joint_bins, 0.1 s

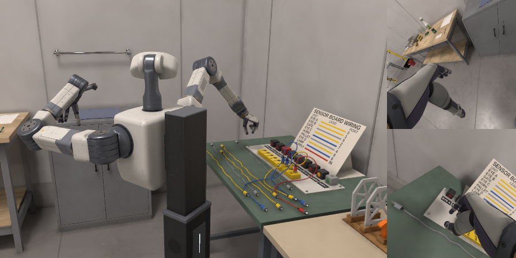R joints 158 48 95 90 -34 6 -102, 57 -837 123, 6 -12 -99, -55 -83 7, 11, tips 15 28 124, 15 66 125, 7 43 74, -10 40 66, -22 39 60. L joints 87 11 -61 89 49 -104 62, 600 -9 279, 0 0 -100, -100 0 0, 96, tips 15 12 123, 21 -106 124, 4 -106 125, -13 -107 122, -28 -104 102. Torso joints 680. Base. Camera -799 889 710, 57 -77 -29, -80 -60 0

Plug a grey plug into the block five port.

123 132 133 125 134 118 136 30 128 128 128 128 128 128 128 128 128 128 128 128 128 128 128 128 128 128 128 128 128 128 255 128 128 128 128 128 128 128 128 128 128 128 128 128 128 128 128 128 128 128
